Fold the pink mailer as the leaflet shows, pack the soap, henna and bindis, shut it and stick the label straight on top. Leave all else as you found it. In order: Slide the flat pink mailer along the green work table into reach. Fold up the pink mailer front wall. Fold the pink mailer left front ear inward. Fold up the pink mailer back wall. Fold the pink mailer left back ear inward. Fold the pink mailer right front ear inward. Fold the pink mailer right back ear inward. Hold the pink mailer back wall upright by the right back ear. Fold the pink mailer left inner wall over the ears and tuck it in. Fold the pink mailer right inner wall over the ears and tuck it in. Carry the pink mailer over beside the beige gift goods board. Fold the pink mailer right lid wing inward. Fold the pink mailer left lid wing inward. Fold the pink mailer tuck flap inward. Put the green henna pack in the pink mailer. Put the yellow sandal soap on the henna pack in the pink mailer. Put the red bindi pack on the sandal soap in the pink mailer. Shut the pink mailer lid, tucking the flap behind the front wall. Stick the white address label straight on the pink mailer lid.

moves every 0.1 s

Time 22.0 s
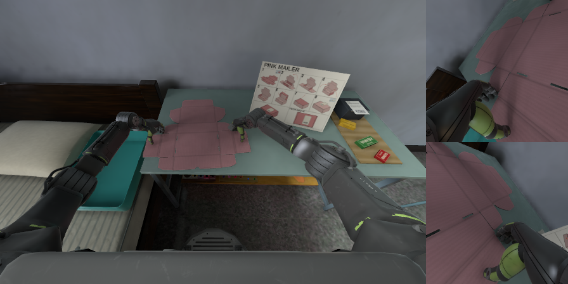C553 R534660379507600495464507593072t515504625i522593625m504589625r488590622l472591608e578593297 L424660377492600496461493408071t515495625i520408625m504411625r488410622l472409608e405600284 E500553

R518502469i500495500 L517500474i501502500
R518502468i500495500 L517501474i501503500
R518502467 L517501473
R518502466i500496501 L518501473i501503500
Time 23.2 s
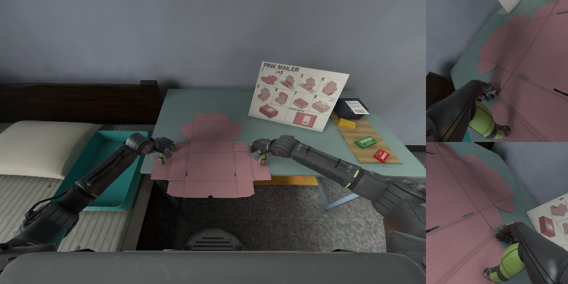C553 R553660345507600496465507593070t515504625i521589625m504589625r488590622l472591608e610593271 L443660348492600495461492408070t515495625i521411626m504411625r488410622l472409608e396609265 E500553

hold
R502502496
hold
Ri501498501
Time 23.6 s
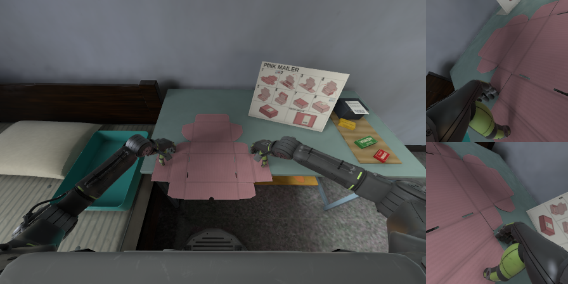C553 R553660344507600495464507593070t515504625i521588625m504589625r488590622l472591608e611593270 L444660347492600495461492408069t515495625i522411626m504411625r488410622l472409608e396609264 E500553

R498497497499498499500t500499500i501499501m500501500r500501500l501501500 L502495491501501499500
R492488496499494499500i501500501 L505482481503502497500
R484483496499489500500t500497499i500503500m500503500r500503500l500502499 L508476473507504494500t500499500i499501500m500501500
R478487496500484501500i500504499m500503500 L510483468510506492500t500493500i499503500m500503500
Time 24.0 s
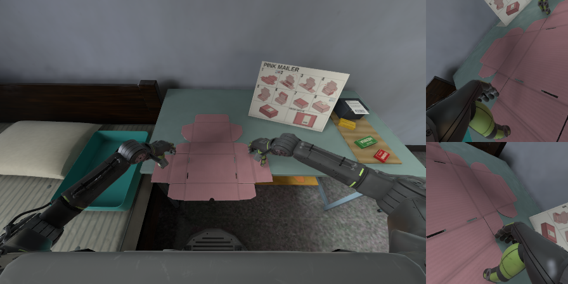C553 R549656342508600495454508588073t515502624i521590626m504591625r488592622l473592608e611591271 L446654338498600503457502410068t515495625i521413626m504411625r488410622l472409608e391608257 E500553

R473493496500482502500t500496500i499506499m500504500r500504500l500504499 L512491467512507491500t500502500i499499500m500501500r500501500
R473496496500482502500m500503500 L513494467512507490500t500501500
R473497497500482501500t500496500i500505500m500504500r500504500l500506498 L513496468512507490500l501501501
R474499496500481501500 L513496469513507490500
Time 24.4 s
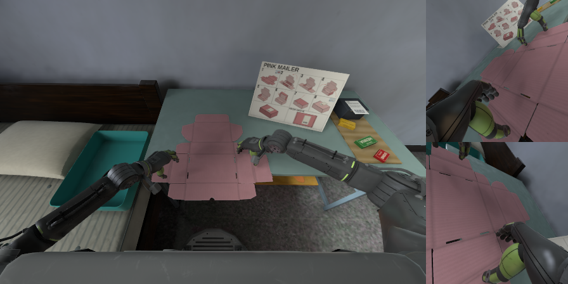C553 R537655342507600497431507572083t515498624i521596625m504595625r488596622l472597606e608591276 L452651326513597521450524417068t515494625i521412626m504412625r488411622l472409608e384605241 E500553

R474499496500481502500t500496500i500503500m500504500r500504500l500503499 L513496469513507490500t500499500m500501500
R474499496500482502500i500502500 L513497468512507490500t500490500i500505500m500503500
R474498496500482502500t500496500i500503500m500504500r500504500l499504498 L513498468512507490500t500498500i500501500m500501500r500501500
R474499496500482502500 L513499469513507490500t500488499i500506500m500504500
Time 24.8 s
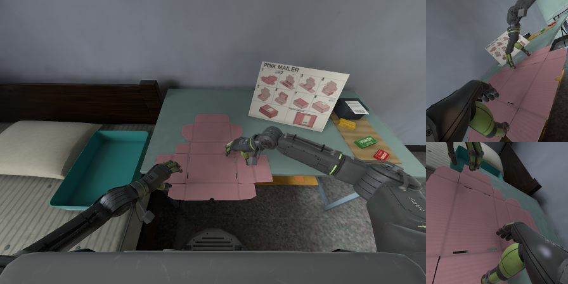C553 R526655340505600499414505551091t515493624i521600625m504600625r488601622l472600605e603592281 L458650313530588536447547429061t515489625i521414626m504414625r488411622l473410609e382602226 E500553

R474499497500482501500t500497500i500504500m500504500r500504500l500503498e484499516 L514500469513506490500t500505499i500498499m500499500l500501500
R474501496500481501500l500502499e482499516 L515502469513506490500
R474501496500481502500t500497499i500503499m500504500r500504500l500503499 L515506469513505490500t500507500i500497500r500501500
R474502496500482502500 L516510469513505490500
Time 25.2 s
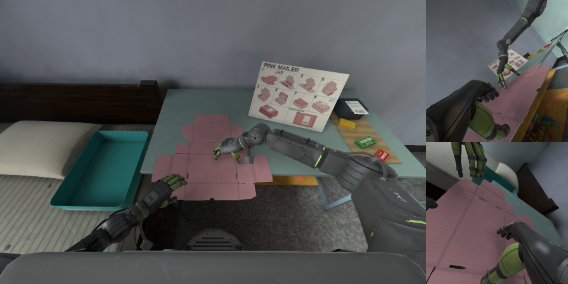C553 R514656339503600500403503525096t515490624i521604625m504604625r487605622l472603603e595592288 L465652300546575549450567445065t515493624i521413625m504413625r488412622l473411609e385602214 E500553

R477506496500484501500t500497499i500502499m500503500r500503500l500501499 L518518476511502492500
R482515497500487501500l500502499 L519528489508497494500
R489516498500492501500 L521531506504496496500
R496508498 L523523524502498498500
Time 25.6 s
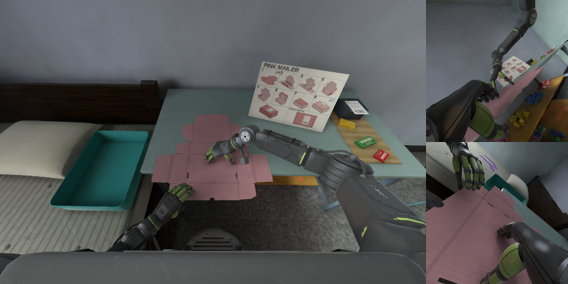C553 R507660339501600500400501509096t515488623i521605624m504604625r487607622l472604603e587595292 L474663299550565557457576451065t515493624i521413626m504413625r488413622l473411609e396611210 E500553

R500502499500499500500 L519512526
R501502499m500502500 L509504514
R501502499500500499500m501503500
Rm500503500
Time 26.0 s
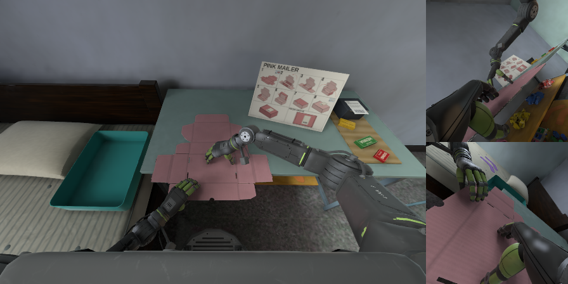C553 R507660339500600501400500508096t515488623i521605624m504605625r487607622l472604602e586595291 L477665304550565557457576451065t515493624i521413626m504413625r488413622l473411609e401617215 E500553

L500499499
Rm500504500
R501503498
R501506498m500504500
R501508498m500504500
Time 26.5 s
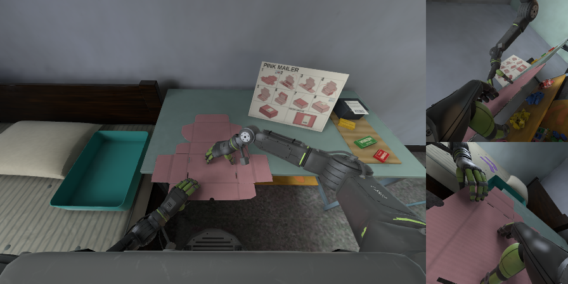C553 R507661339500600501400500508096t515488623i521605624m504605625r487607622l472604602e586596291 L477665305550565557457576451065t515493624i521413626m504413625r488413622l473411609e401617216 E500553

R501510498m500505500
R501510498
hold
Rm499506501
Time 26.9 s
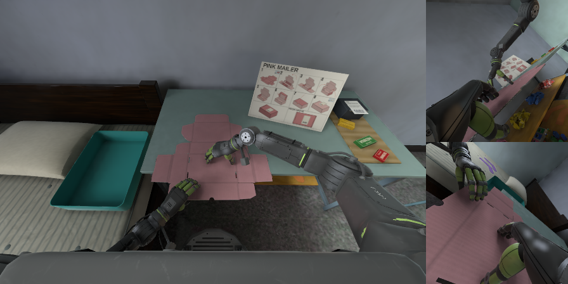C553 R507661339498600502400498508096t515488623i521605624m505605625r487607622l472604602e586596291 L477665305550565557457576451065t515493624i521413626m504413625r488413622l473411609e400617216 E500553

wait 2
R501510498m498507501
R501512498
Rt501500500 L499496501
Rm498508500 L498486503499499500500
